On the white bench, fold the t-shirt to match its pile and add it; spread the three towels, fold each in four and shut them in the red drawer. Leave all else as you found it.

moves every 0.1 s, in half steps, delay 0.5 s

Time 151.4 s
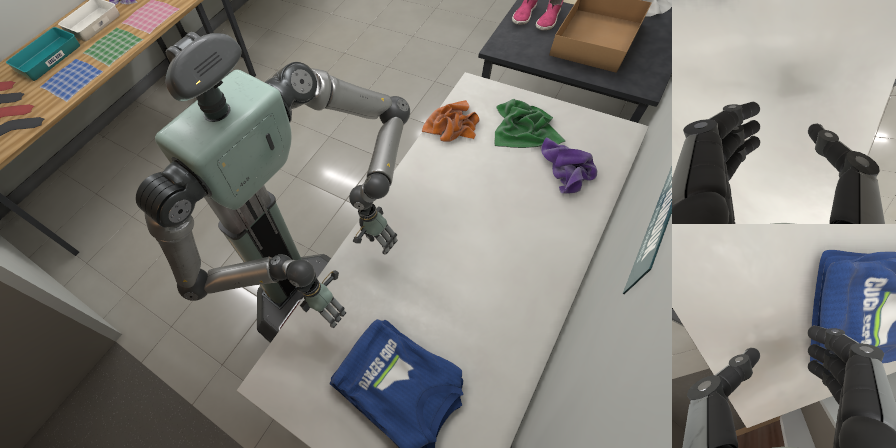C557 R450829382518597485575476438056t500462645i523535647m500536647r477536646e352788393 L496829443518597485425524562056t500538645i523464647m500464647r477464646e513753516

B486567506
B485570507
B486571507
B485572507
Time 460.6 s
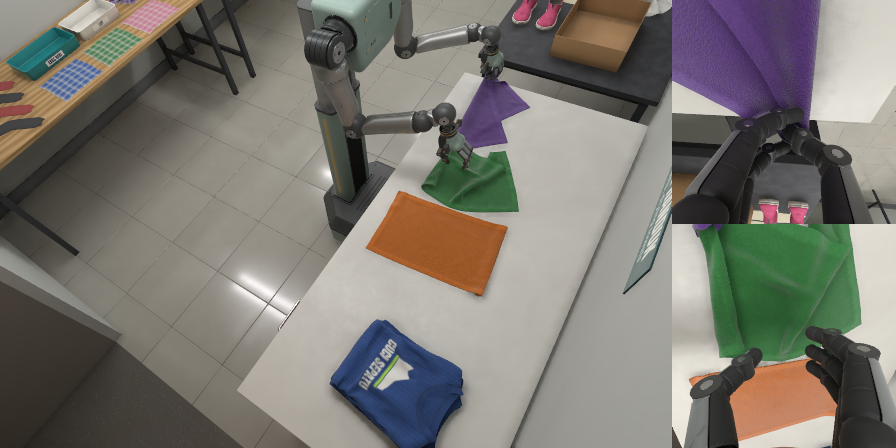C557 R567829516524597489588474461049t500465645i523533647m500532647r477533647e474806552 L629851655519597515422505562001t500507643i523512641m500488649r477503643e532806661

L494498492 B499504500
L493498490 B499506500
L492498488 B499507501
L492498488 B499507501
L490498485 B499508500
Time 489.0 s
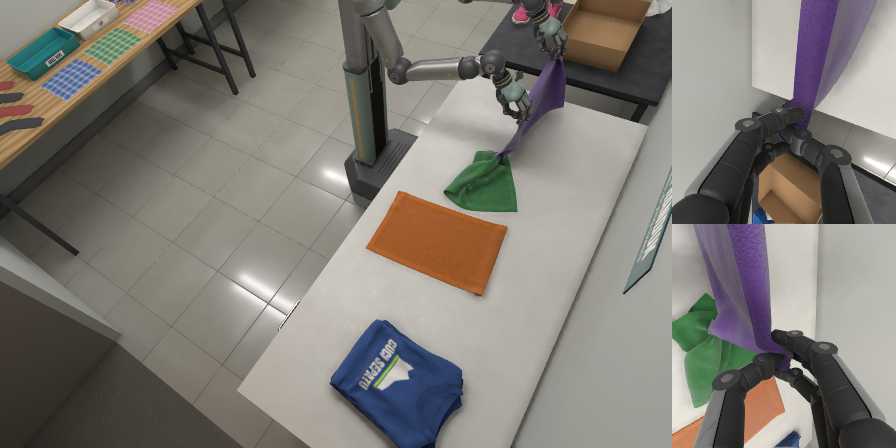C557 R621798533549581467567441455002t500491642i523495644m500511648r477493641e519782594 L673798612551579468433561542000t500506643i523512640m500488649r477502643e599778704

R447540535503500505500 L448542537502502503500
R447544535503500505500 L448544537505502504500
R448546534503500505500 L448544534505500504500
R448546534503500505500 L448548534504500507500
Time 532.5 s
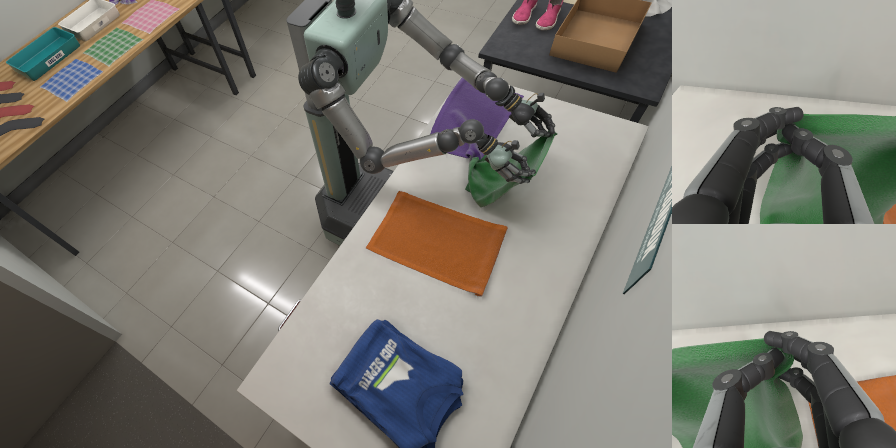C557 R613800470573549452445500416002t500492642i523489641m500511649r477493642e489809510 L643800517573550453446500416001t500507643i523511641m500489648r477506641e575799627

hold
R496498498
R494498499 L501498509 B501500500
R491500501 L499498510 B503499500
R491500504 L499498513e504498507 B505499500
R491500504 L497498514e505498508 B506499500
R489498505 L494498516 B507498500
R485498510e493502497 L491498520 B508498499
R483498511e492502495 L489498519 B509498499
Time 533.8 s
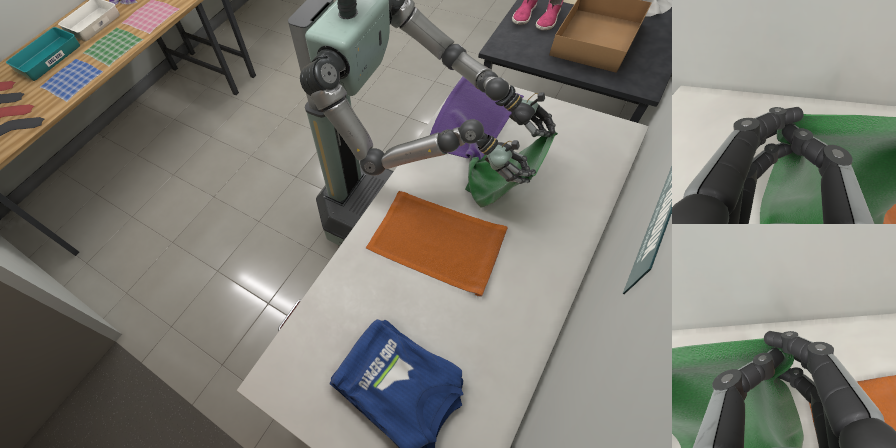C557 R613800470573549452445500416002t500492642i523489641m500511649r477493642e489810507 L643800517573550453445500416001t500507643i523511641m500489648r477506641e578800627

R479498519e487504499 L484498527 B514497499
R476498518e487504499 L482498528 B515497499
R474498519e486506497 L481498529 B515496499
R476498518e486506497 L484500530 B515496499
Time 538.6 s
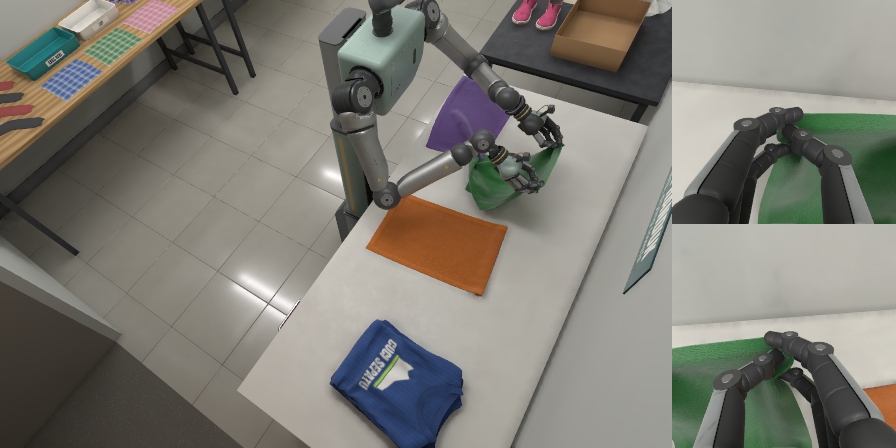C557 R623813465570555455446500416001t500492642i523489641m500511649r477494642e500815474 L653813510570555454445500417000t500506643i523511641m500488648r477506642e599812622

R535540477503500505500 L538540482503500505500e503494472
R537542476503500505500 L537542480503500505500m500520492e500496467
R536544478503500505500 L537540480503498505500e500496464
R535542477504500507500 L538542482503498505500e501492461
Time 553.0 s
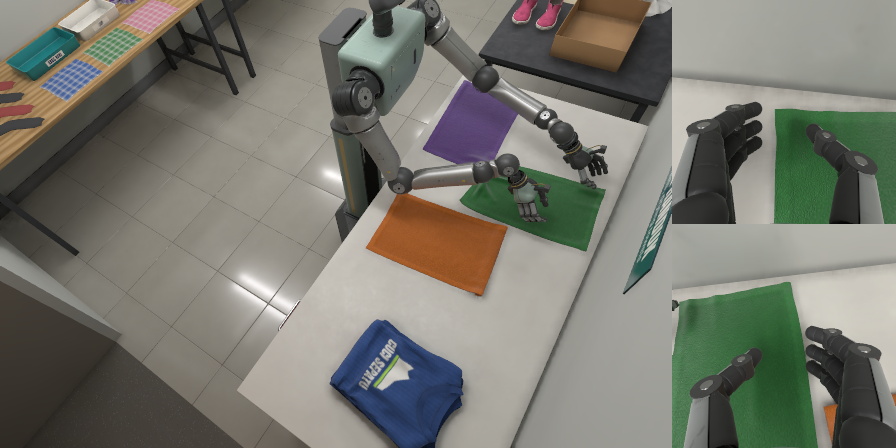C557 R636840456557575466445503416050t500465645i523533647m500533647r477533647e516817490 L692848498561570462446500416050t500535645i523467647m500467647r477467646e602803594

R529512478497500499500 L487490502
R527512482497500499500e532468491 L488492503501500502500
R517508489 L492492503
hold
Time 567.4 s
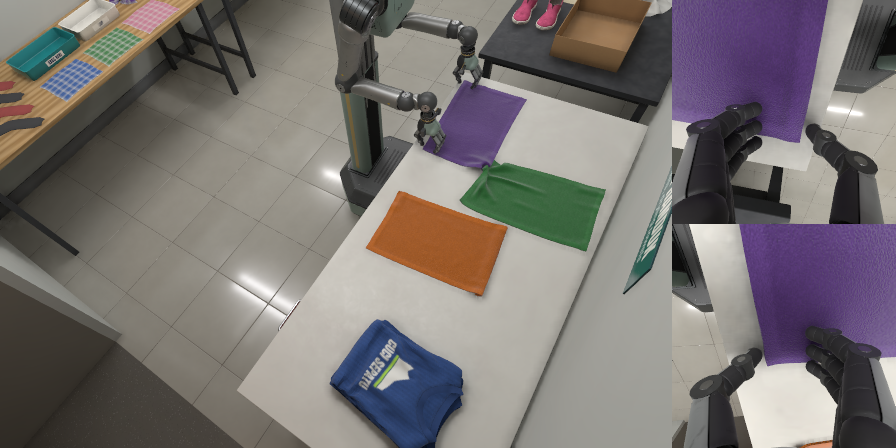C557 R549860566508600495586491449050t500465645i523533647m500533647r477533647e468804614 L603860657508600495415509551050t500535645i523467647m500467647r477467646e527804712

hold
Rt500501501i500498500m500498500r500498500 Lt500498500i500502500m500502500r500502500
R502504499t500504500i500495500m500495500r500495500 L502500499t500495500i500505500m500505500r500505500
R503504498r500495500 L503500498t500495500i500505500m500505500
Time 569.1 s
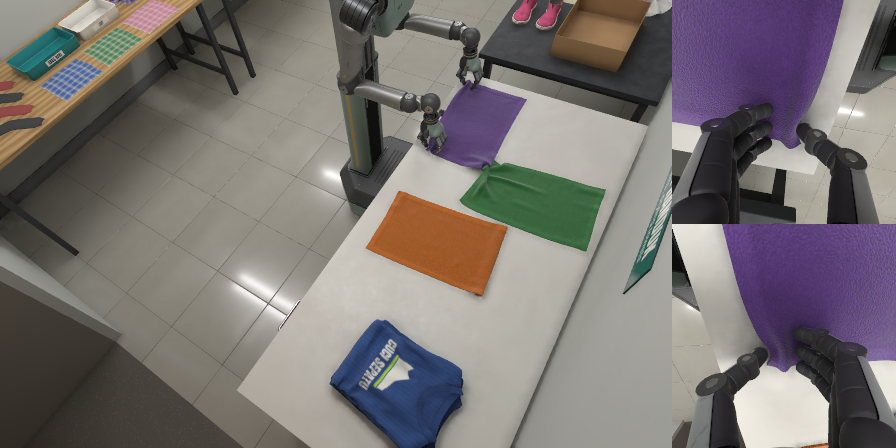C557 R553861565507600495586491449027t500474645i523518647m500519647r477519647e471805612 L606861655508600495414509551023t500522645i523481647m500481647r477481646e530805710

Rt500504500i500495500m500495500r500495500 L500502500t500495500i500505500m500506500r500505500
R500504500t500504500i500495500m500495500r500495500 Lt500494500i500505500m500506500r500505500
R498504501t500504500i500495500m500495500r500495500 Lt500494500i500506500m500507499r500505500
Rt500504500i500495500m500495500r500495500 Lt500498499i500506500m500508499r500505500
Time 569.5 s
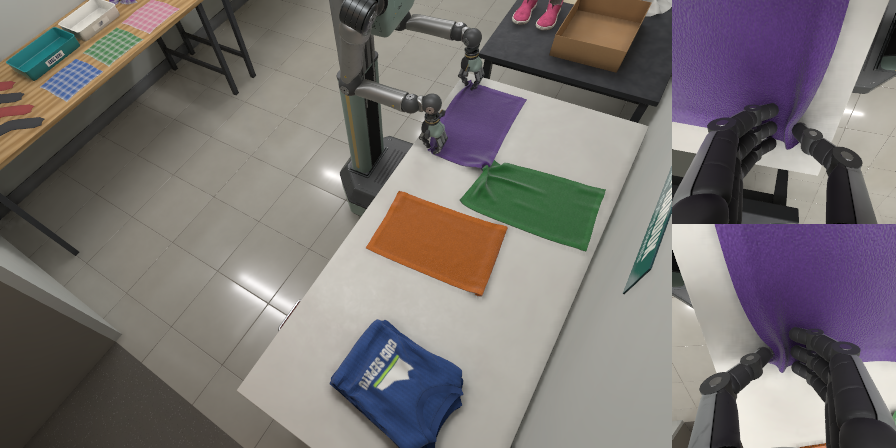C557 R554861564507600495586491449019t500477645i523514647m500514647r477514647e472806612 L607861654508600495414509551015t500518645i523486647m500485647r477486647e531806709

Rt500504500i500495500m500495500r500495500 Li500506499m500504498r500506500
Rt500505500i500494500m500494500r500495500 Li500507499r500506500
Rt500505500i500494500m500494500r500495500 L498502501501500502500t500497499i500504499m500503499r500503500
Rt500506500m500499499 Lt500489496i500505498m500508498r500504498
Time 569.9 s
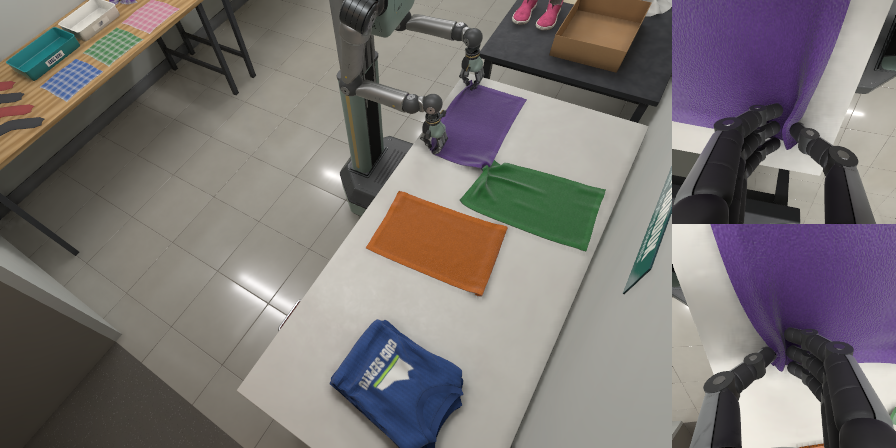C557 R554861564508600495586491449011t500481645i523508647m500509647r477509647e472806611 L608861654508600495414509551009t500515646i523490647m500488648r477491647e531806709

Rt500507498i500496499m500495498r500497499 Lt500480491i500509495m500512495r500507495
R497504502t500516493i500492496m500489495r500492496 Lt500474487i500513493m500516493r500510494
Rt500524488i500487493m500483493r500488494
Rt500525487i500487493r500488494 Lt500479488
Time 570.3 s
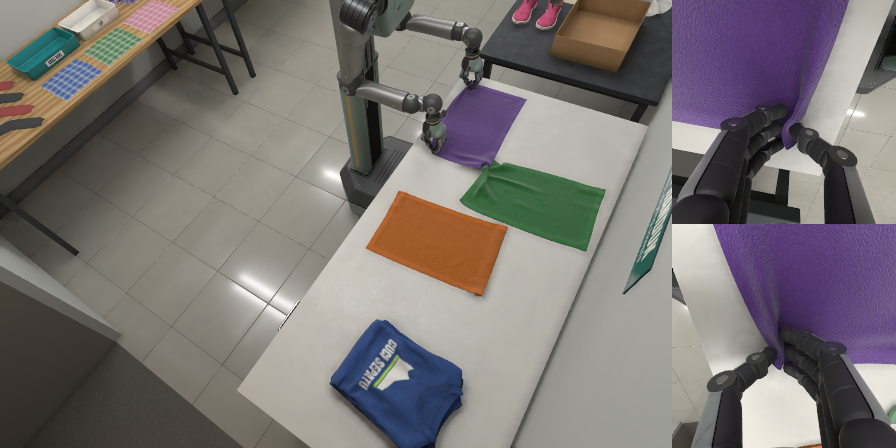C557 R554861564508600495586490449006t500483646i523503647m500506648r477503647e472806611 L608861654508600495414509551006t500515645i523496647m500491647r477497647e531806709

Rm500482492 Lt500479488i500506497
Ri500492496 Lm500518493
hold
hold
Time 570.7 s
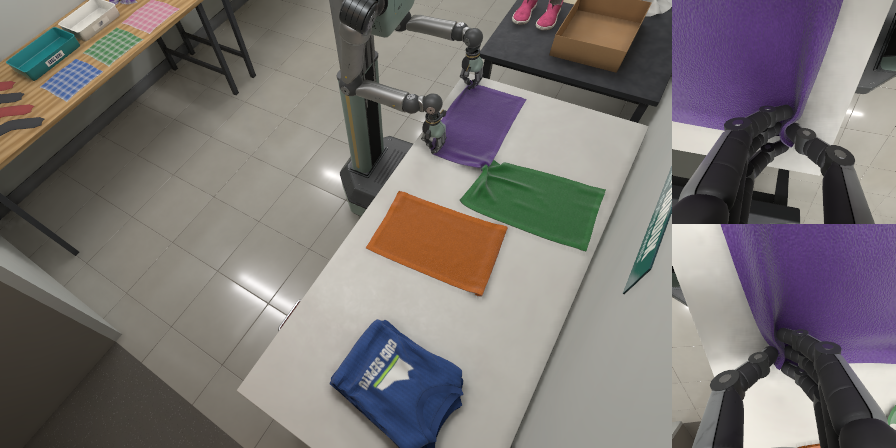C557 R554861564508600495586491449004t500486645i523498646m500507648r477498645e472806611 L608861654508600496414509551002t500509644i523503644m500490648r477504642e531806709

R497492499500500500500 L500492500499502498500
R499482498499502498500 L502480499498502497500
R503476498498502497500 L503472498497502495500
R505472497498502497500 L504470495495502496500
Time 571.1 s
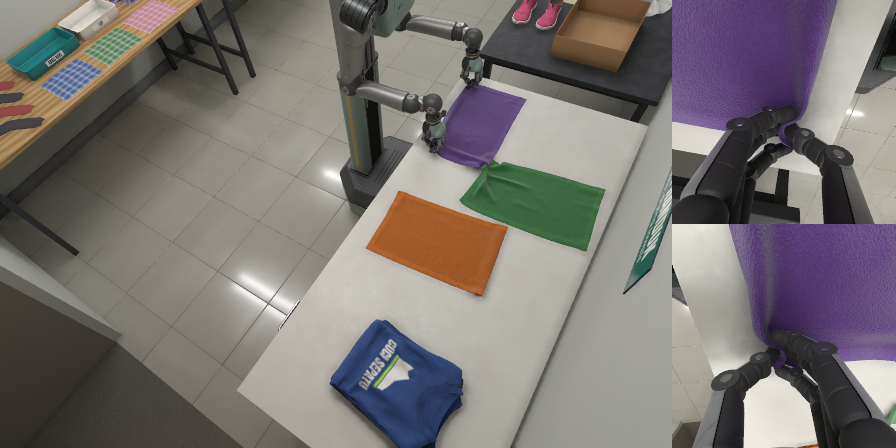C557 R554861564508600495586491449003t500486645i523494644m500507648r477494643e472806611 L608861654508600496414509551002t500509644i523503643m500490648r477506642e531806709

R508470493497502495500 L508470493496502498500
R513470490497500495500m500482492 L514470492498500497500
R518470487497500495500 L519468489499500494500m500519492
R521470485497500495500 L523470484497500495500
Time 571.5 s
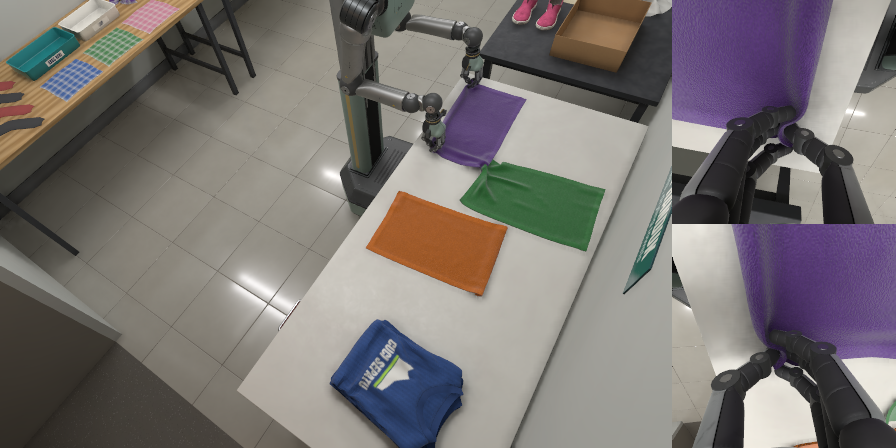C557 R555858563509599494585489448003t500486645i523493643m500507648r477494643e472806612 L608857654510599494415511552002t500509644i523503643m500490648r477506642e530806708

R525472483500500500500 L526472482499500498500
R530470480502500503500 L531472479501500502500
R535472477503500505500 L537474476503500505500
R537476473504500507500 L540476473504500507500
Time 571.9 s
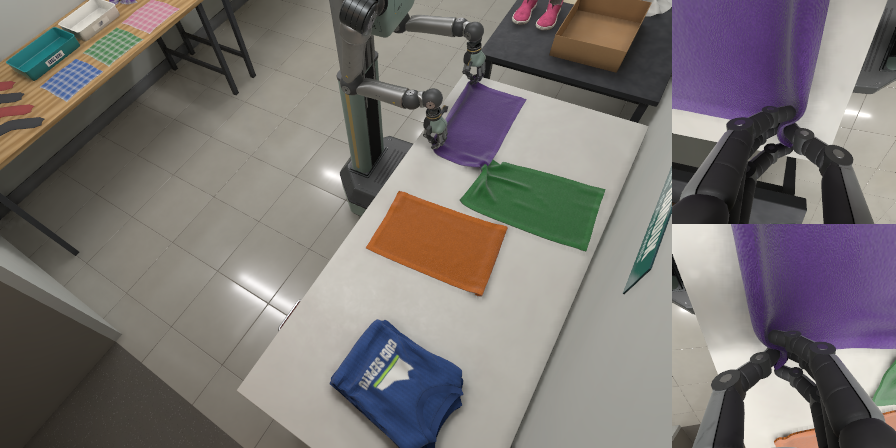C557 R557852562512599493584486448003t500487645i523493643m500507648r477494643e475806612 L611852652512599492416515552001t500509644i523503643m500490648r477506642e530806705

R541478471504500507500 L543480471506500506500
R543480471504500507500 L545484470507500508500
R545486470505500509500 L547490469506500510500
R544492469507500512500 L547494469506500510500
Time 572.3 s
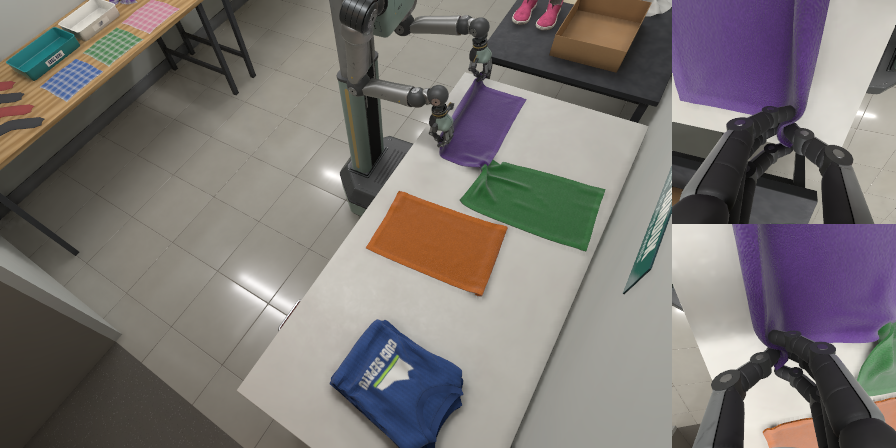C557 R564845557512599493584487448003t500487645i523493643m500507648r477494643e485807609 L618845647512599492416514552001t500509644i523503643m500490648r477506642e537807696

R546494468508500514500i500496497 L548498467510500513500
R544496469509500515500 L548504467511500514500
R542500470510498517500 L545506470509500515500
R540506473510498517500 L541510475509500515500
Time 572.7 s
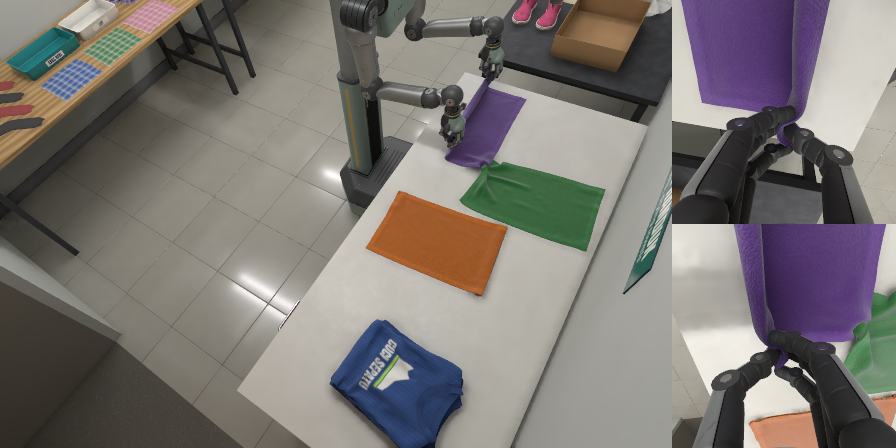C557 R573842551507600496585492447003t500487645i523492643m500507648r477494643e499807601 L627842641506600496415508552001t500509644i523503643m500490648r477506642e551807687

R535510477509500515500 L538514474509502515500
R530512480508500514500 L533518478509500515500
R526514482507500512500 L529520482508500514500
R526518484507500512500 L526522484509500511500
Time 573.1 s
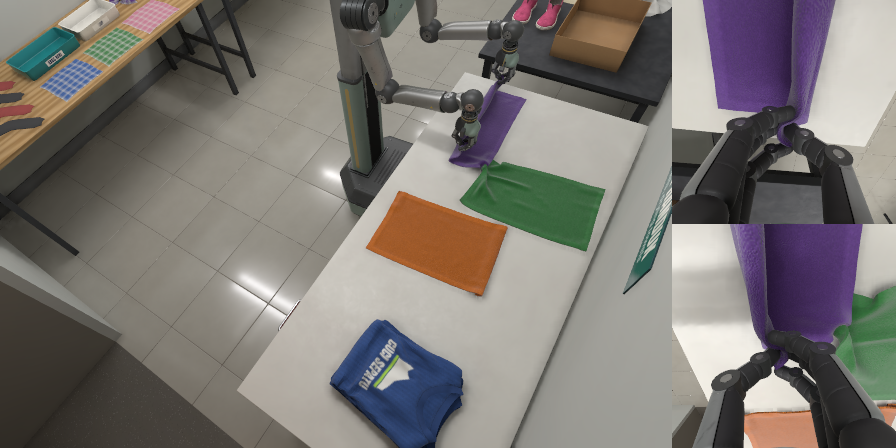C557 R584842543494600504585508448003t500487645i523492643m500507648r477494643e514803590 L639843633494600503415493552001t500509644i523503643m500490648r477506642e567803677

R521520488507500512500 L521524488509500511500
R515520491506500510500 L517526490506500510500
R510522494506500510500 L512526493506500510500
R509522495508498509500 L509524495506500510500
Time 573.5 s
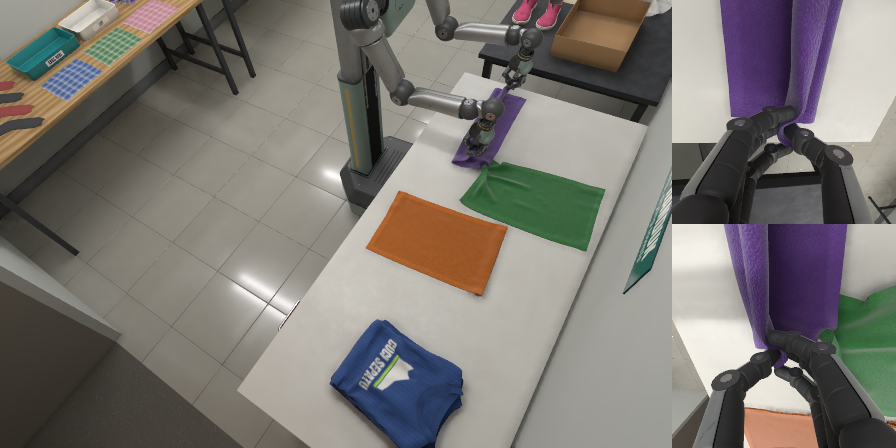C557 R591845538482598511583521448003t500487645i523492643m500507648r477494643e525797581 L646847628482598510417479552001t500509644i523503643m500490648r477506642e581796671

R505522497508498509500 L506524499505500509500
R502520499505500509500 L503522501504500507500
R500510500 L501512502503500505500
R498500501
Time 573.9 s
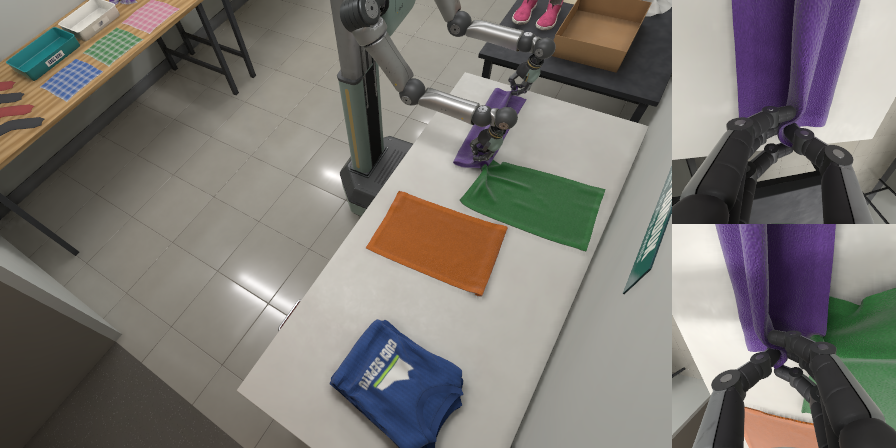C557 R594850535473595516581531450003t500487645i523492642m500507648r477494643e533791574 L650853625474595516419469550001t500509644i523503643m500490648r477506642e591789667

hold
hold
hold
hold
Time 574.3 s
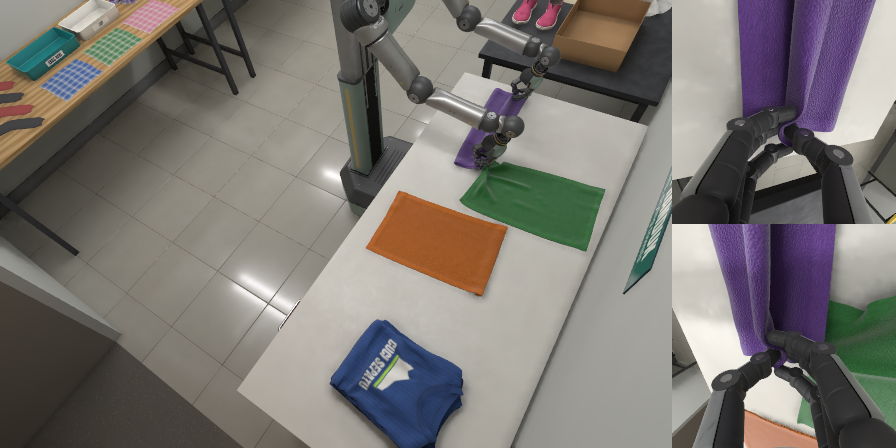C557 R595854535468592520579538451003t500487645i523492642m500507648r477493643e537786570 L651857624468593520421462549001t500509644i523503643m500490648r477506641e598783664

R498498501499500498500t500519490i500500499m500486494r500499499 L498498501498500497500t500483491i500502499m500515494r500498501
R498496501497500495500t500504496i500516503m500502498r500515503 L498496501496500493500t500500497i500487502m500500497r500483504
R498496501496500493500t500485500i500529504m500517499r500532504 L497496502496500493500t500519501i500470504m500483499r500473505
R500494500496500493500t500478501i500532504m500522499r500536504 L498496501496500493500t500524501i500466503m500478499r500469504
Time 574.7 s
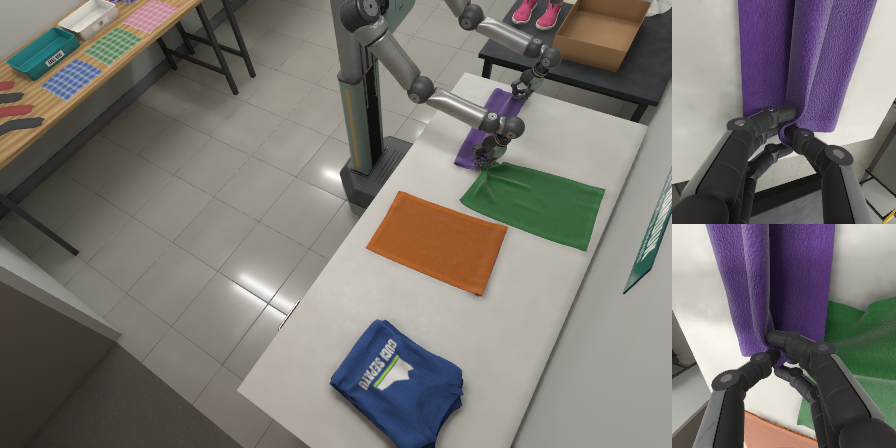C557 R595854535468593520579538451003t500487645i523492642m500507648r477493643e537786570 L651857624468593520421462549001t500509644i523503643m500490648r477506641e598783664

R503496498496500493500t500475501i500526502m500522499r500528501 L501498497496500493500t500527501i500473501m500478499r500477502
R505498497496500493500t500485501i500519501r500516500 L504498495496500493500t500516501i500486500m500488500r500482501
R506496494496500493500t500494500i500510500m500507500 L507498496496500493500t500508500
R506496494495500491500r500503500 L507496496496500493500t500502500r500494500
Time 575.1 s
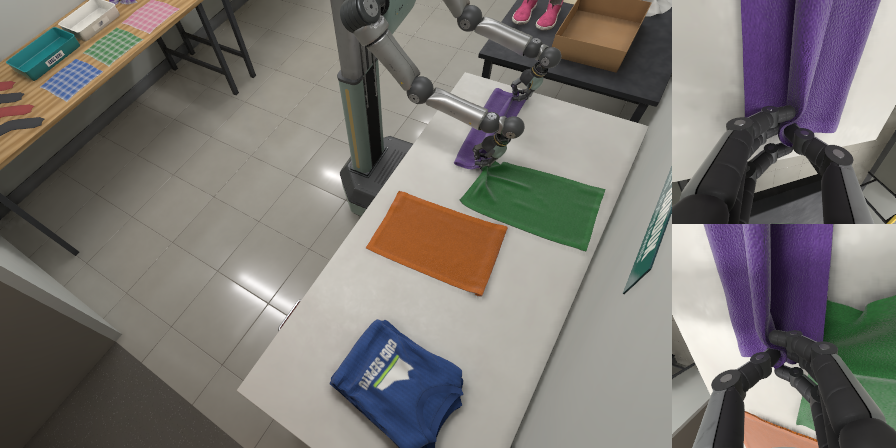C557 R595854535470594518580535451005t500488644i523499644m500510648r477499644e536788571 L651857624471594518420466549003t500509643i523498644m500488647r477500643e595786666

R507496496495500491500 L507496496495500491500
R507496496495500491500 L506496494495500491500
R508496493494500490500 L509496495494500490500
R511496491492500486500 L512496493490500487500
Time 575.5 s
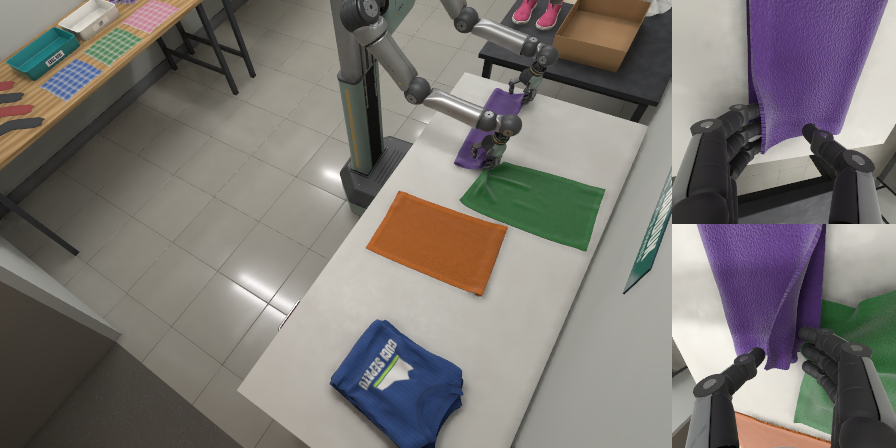C557 R597853534476596515581529450050t500465645i523531647m500533646r477532647e534790572 L653857623476596515418472550050t500534645i523468647m500467647r477469647e594788667

R516494488490500483500 L515496491488500484500
R518494487489500481500 L520496486489500481500
R520496483489500481500 L524496486489500481500
R524496481489500481500 L524496486489500481500
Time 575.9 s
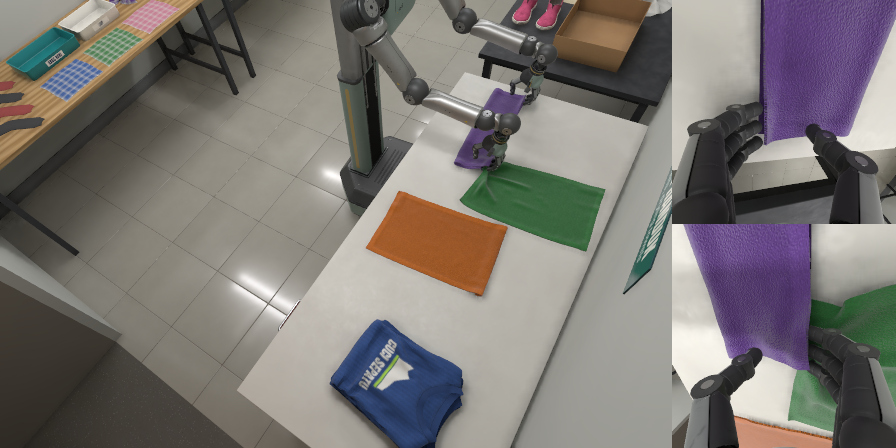C557 R599853532482598511583521449050t500465645i523533647m500533647r477533647e532791573 L655857621483598511417479551051t500535645i523467647m500466647r477467647e592789668

R525494483488500479500 L524494486488500479500
R521494485488500479500 L521492485488500479500
R516490488490500483500 L517490490488500484500
R515486491493500488500 L515484491491500489500
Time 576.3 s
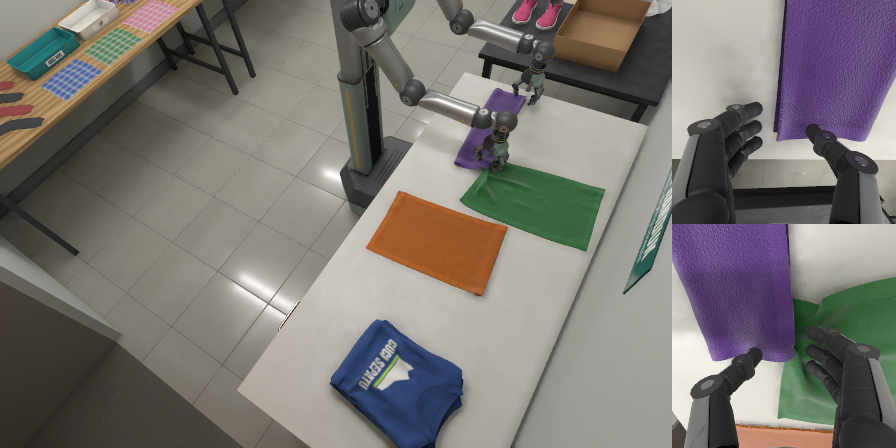C557 R604852529495600503585506448050t500465645i523533647m500533647r477533647e529793574 L660856618495600503415495552051t500535645i523467647m500466647r477467647e590792671

R514480492494500490500 L514478492494500490500
R511474491494500490500 L511472491494500490500
R506470494495500491500 L507470496495500491500
R501468497496500493500 L502466499496500493500
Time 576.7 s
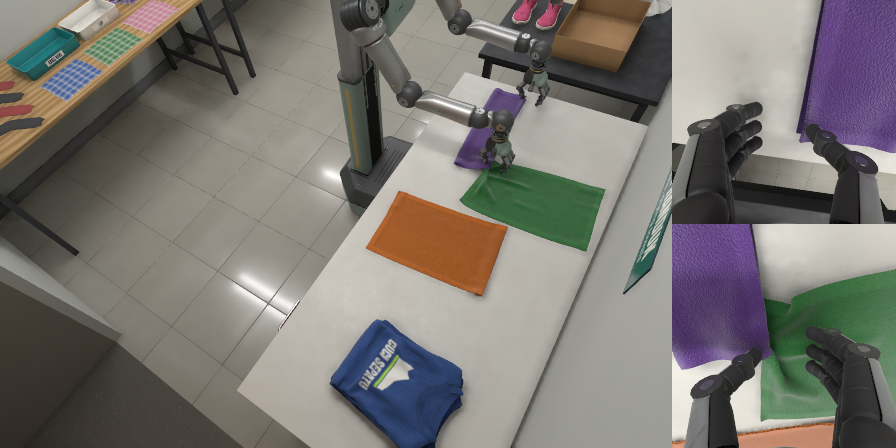C557 R609851525509599495585489448050t500465645i523533647m500533647r477533647e526795575 L665855615509599494415511552051t500535645i523467647m500466647r477467647e588794674

R493466500497500495500 L495464503497500495500
R487466501498500497500 L489464504498500497500
R481462500 L485462507
R474460499499502498500 L483460510499500498500
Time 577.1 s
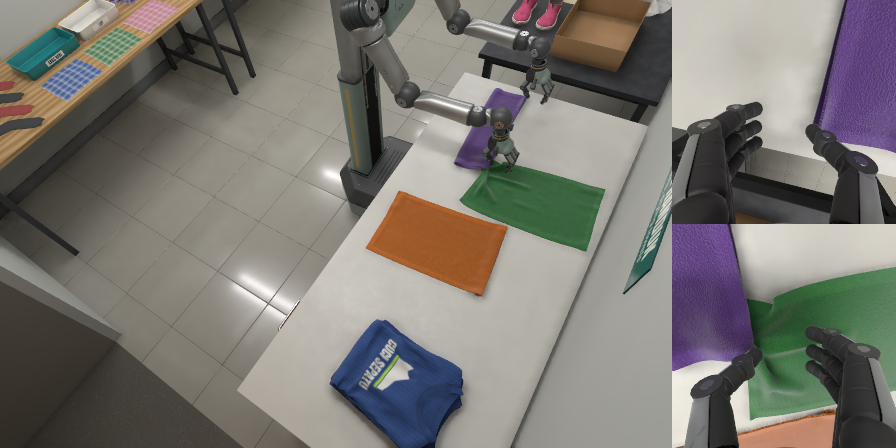C557 R612846523516598491584481449050t500465645i523533647m500533647r477533647e525796575 L668850613516598490416519551051t500535645i523467647m500466647r477467647e588795675

R469458500498502497500 L479458512498500497500
R469460502 L476462514
R479474501 L485474509
hold
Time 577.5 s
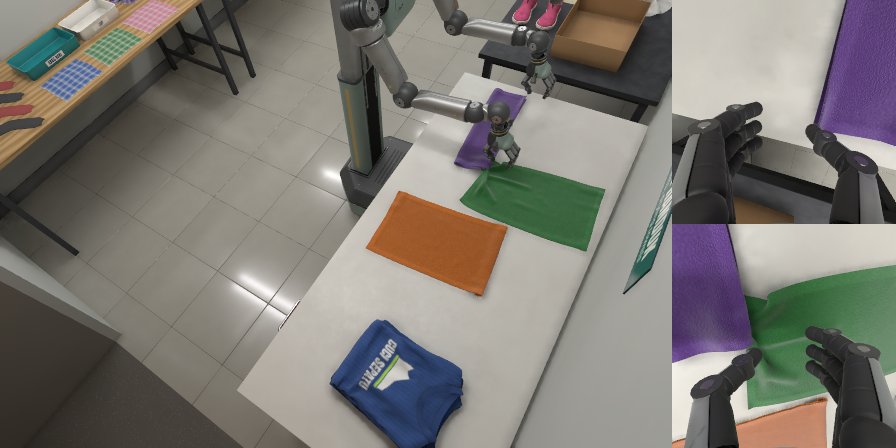C557 R610839522519598489583478449050t500465645i523533647m500533647r477533647e524797577 L667842614519597488417523551051t500535645i523467647m500466647r477467647e585797676

R500500500
hold
hold
hold
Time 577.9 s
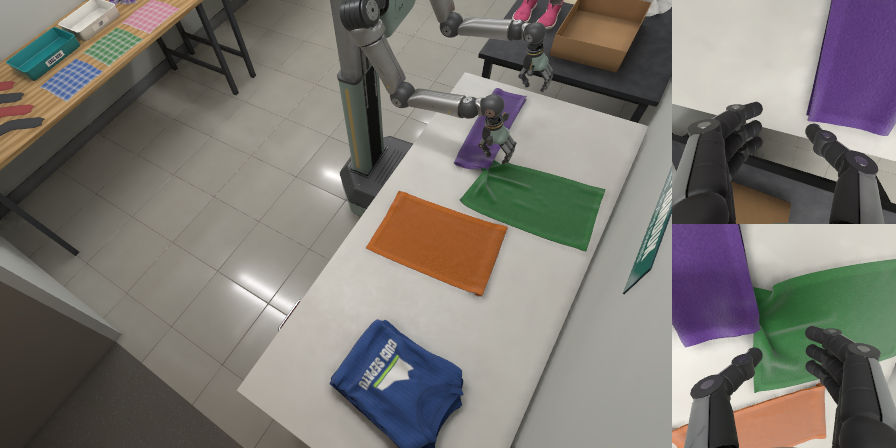C557 R605831522521597488582476449050t500465645i523533647m500533647r477533647e521799580 L663835616521597487417525551051t500535645i523467647m500466647r477467647e581799677

R498496504 L495496503
hold
hold
hold
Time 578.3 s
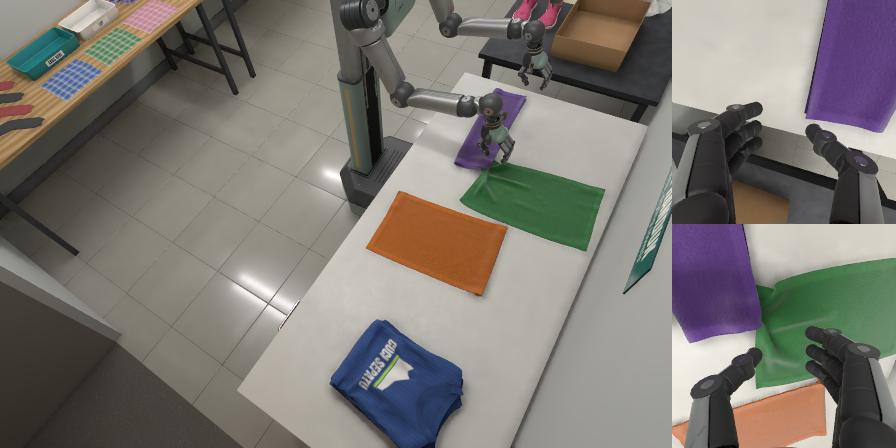C557 R605832522520597488582476449050t500465645i523533647m500533647r477533647e521799580 L663835616521597487417524551051t500535645i523467647m500466647r477467647e581798677

hold
L499498503 B500499500
L500498504 B500498500
L501498506 B500497500
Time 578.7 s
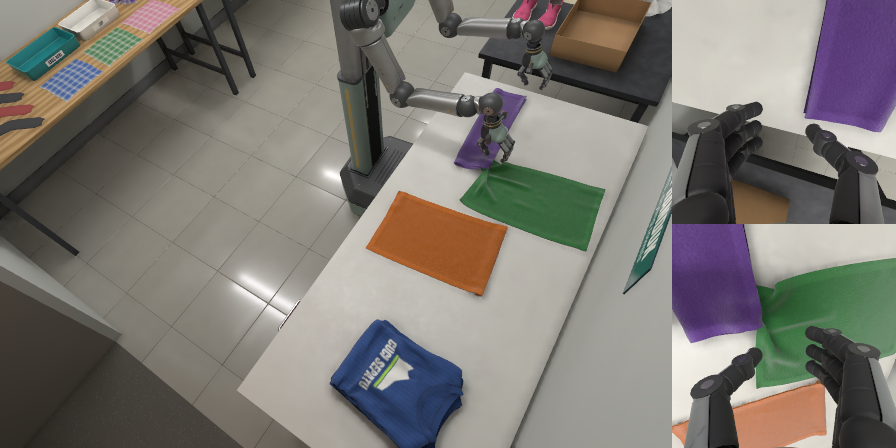C557 R605831522520597488582476449050t500465645i523533647m500533647r477533647e521799580 L663835616521597487417524551051t500535645i523467647m500466647r477467647e581799677

L502498508 B500496499
L503498510 B501495499
L503498512 B501494499
L504498514 B500494499
L506498517 B500493499
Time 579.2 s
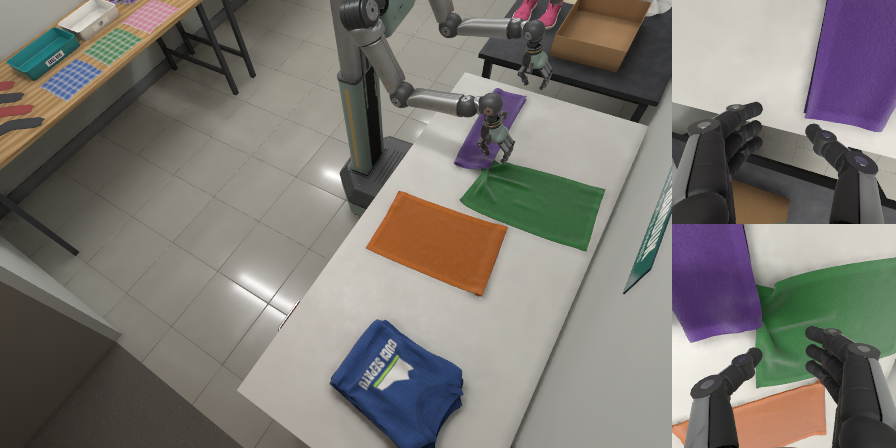C557 R604831522520597488582476449050t500465645i523533647m500533647r477533647e521799579 L663834616521597487417524551051t500535645i523467647m500466647r477467647e580799677

R497496502 L506496517 B500492499
L509498518 B500491499
L509498518 B500490499
L509498523 B501489499
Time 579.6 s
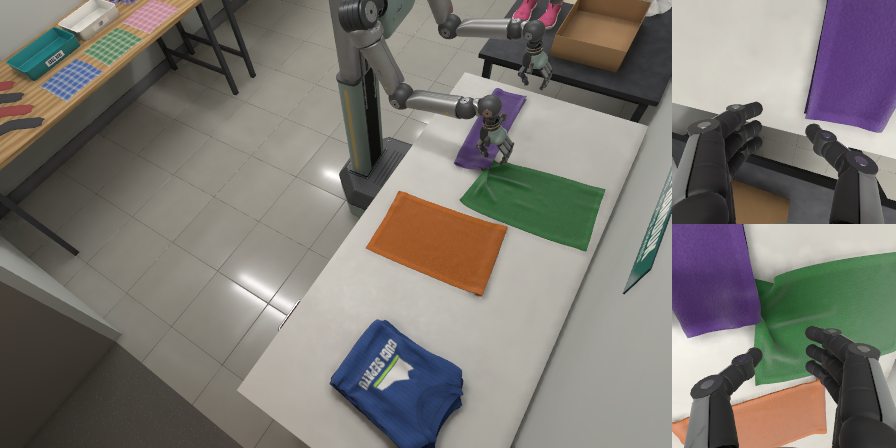C557 R602831519520597488582476448050t500465645i523533647m500533647r477533647e520799577 L663835616521597487417524551051t500535645i523467647m500466647r477467647e579799675

L510498524 B501489499
L510498524500498500500 B501488499
L511498526 B500487499
L512498528 B500486498
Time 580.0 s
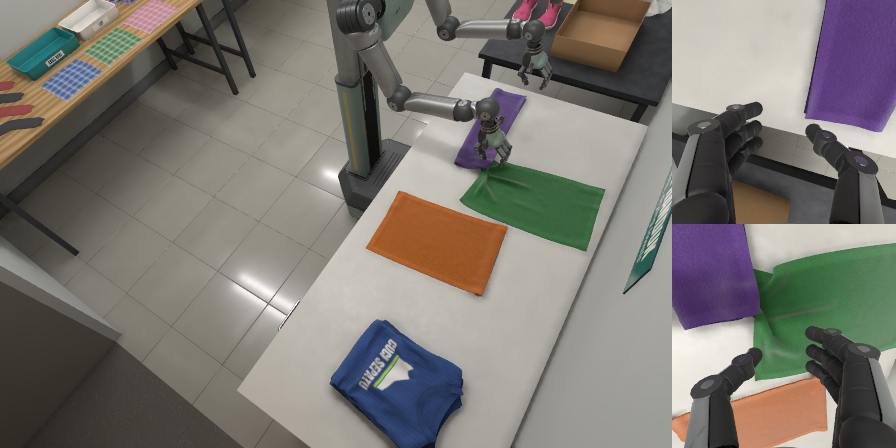C557 R600831515520597488582476448050t500465645i523533647m500533647r477533647e518799574 L663834616520597487418524551051t500535645i523467647m500466647r477467647e578799672

L512498528 B500487498
L513498529 B501486498
L515498531 B501485498
L515498531 B501485498
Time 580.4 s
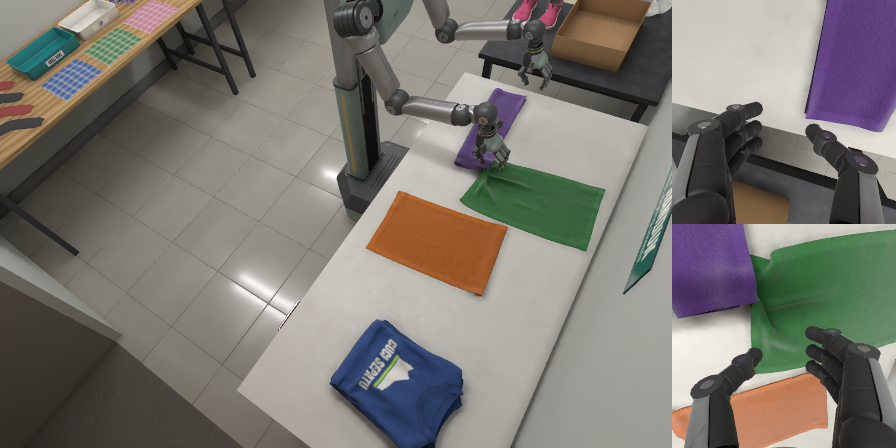C557 R597831510520597488582476448050t500465645i523533647m500533647r477533647e515799569 L663835616520597487417524551051t500535645i523467647m500466647r477467647e575799668

L516498533500498500500 B500484498
L514498534 B500483498
L514498534 B501483498
L514496534 B501483499
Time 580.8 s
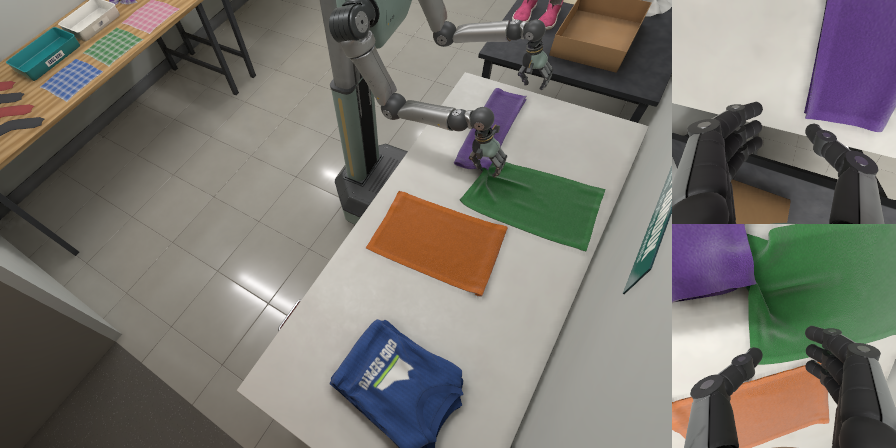C557 R593831505520597488582476447050t500465645i523533647m500533647r477533647e511799564 L663834616520597487418524551051t500535645i523467647m500466647r477467647e573799663

L516498533 B501483498
L517500534 B500483498
L517498534499498498500 B500483498
L517498537 B501483498
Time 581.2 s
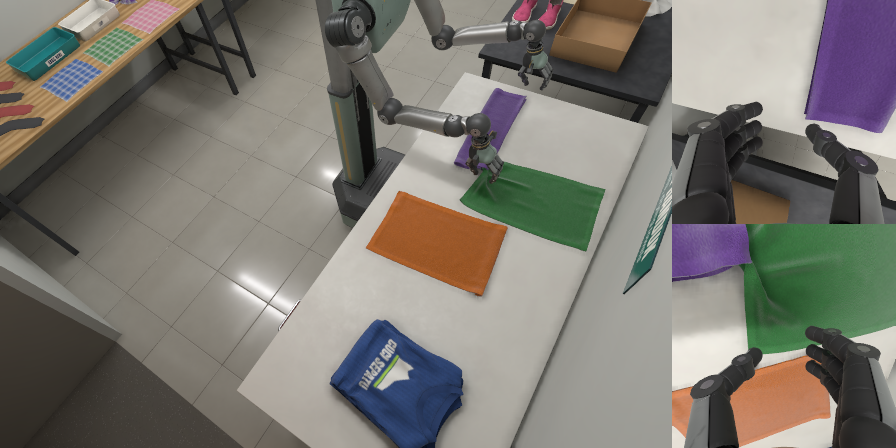C557 R589831498520597487581476447050t500465645i523533647m500533647r477533647e507799557 L663834616520597487417524551051t500535645i523467647m500466647r477467647e570799657

L513496535 B501483498
L516498535 B501483498
L517500534502498499500 B500483498
L516498535 B501483498
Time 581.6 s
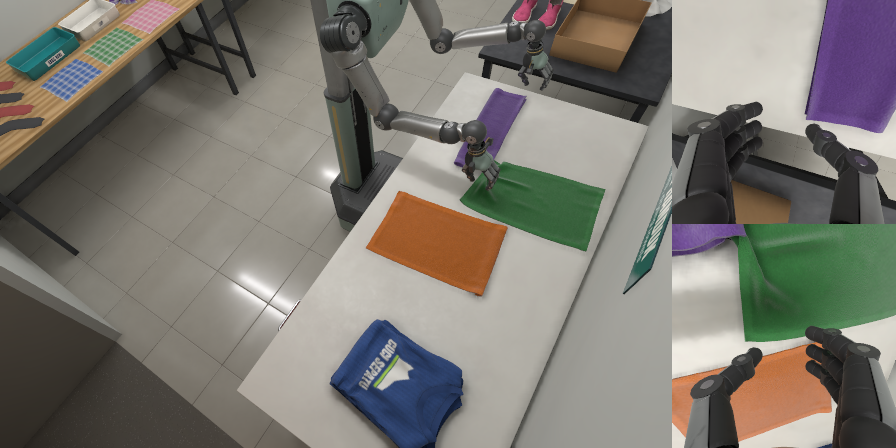C557 R584831491520597487581476446050t500465645i523533647m500533647r477533647e503799551 L663835616520597487418524551051t500535645i523467647m500466647r477467647e568799652

L513496535 B501483498
L515498533 B501483498
L515498531 B500484498
L515498533 B500484498
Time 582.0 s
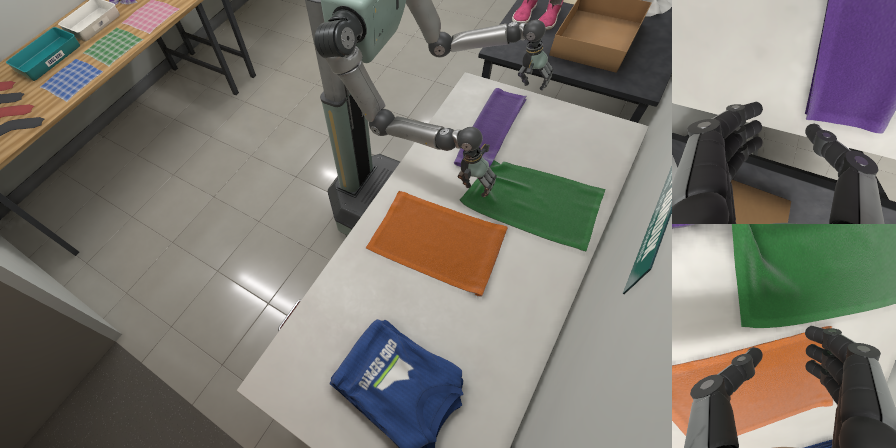C557 R579831483520597487581476446050t500465645i523533647m500533647r477533647e499799544 L663835616521597487418525551051t500535645i523467647m500466647r477467647e566798646

L514496532500498500500 B500484498
L513498530 B501485498
L513498530 B501485499
L513498527 B501486499
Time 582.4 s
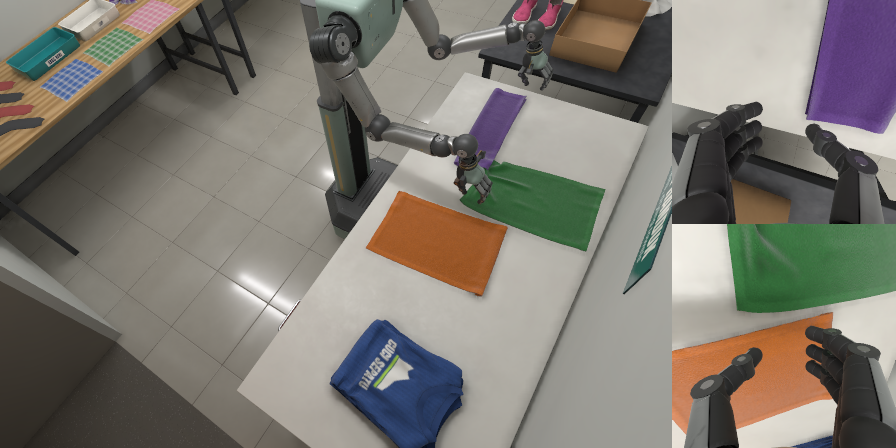C557 R575831477520597487580476445050t500465645i523533647m500533647r477533647e495799538 L663835615521597487418525551051t500535645i523467647m500466647r477467647e565798641

L513498527 B500486498
L511498527 B500487498
L509498525500498500500 B500488499
L508496523 B501489499
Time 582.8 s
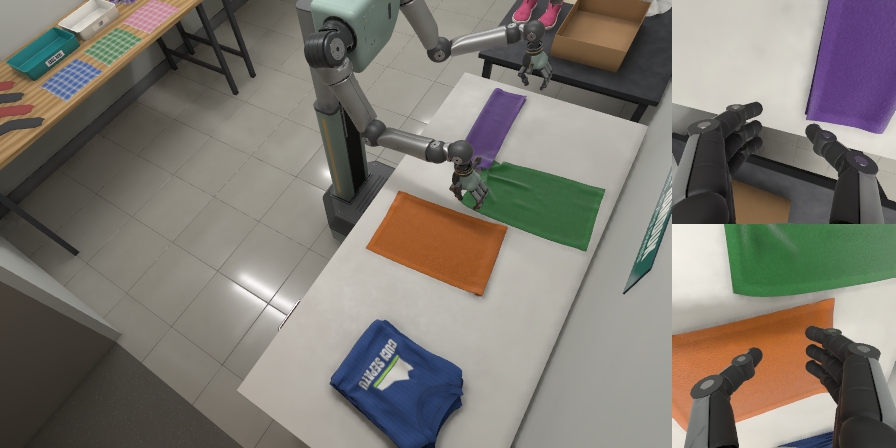C557 R571831471520597487580476445050t500465645i523533647m500533647r477533647e491799532 L662834615521597487418525551051t500535645i523467647m500466647r477467647e564797636

L510498522 B501489499
L509498520 B500490499
L508498519 B500491499
L505496518 B500492499
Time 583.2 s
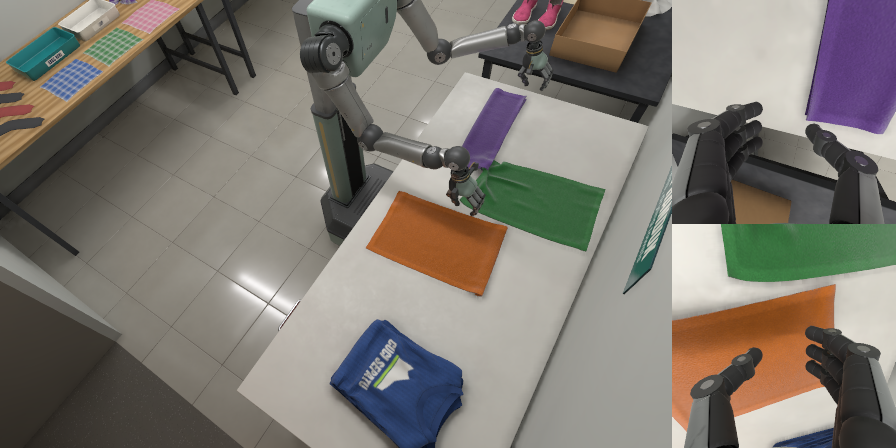C557 R567831466520597487580476445050t500465645i523533647m500533647r477533647e487799528 L662834615521597487418525551051t500535645i523467647m500466647r477467647e563796632

L506498515 B500493499
L506498513 B500493499
L502498511 B501494499
L501498509 B501495499
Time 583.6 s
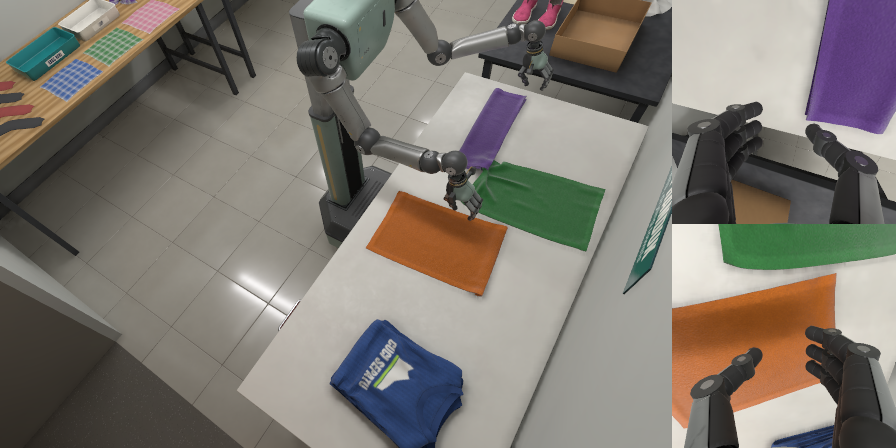C557 R564831461520597487580476444050t500465645i523533647m500533647r477533647e485799524 L662835615521597487417524551051t500535645i523467647m500466647r477467647e563795630

L502498506 B500496500
L502498506
L499498506 B500498500
hold
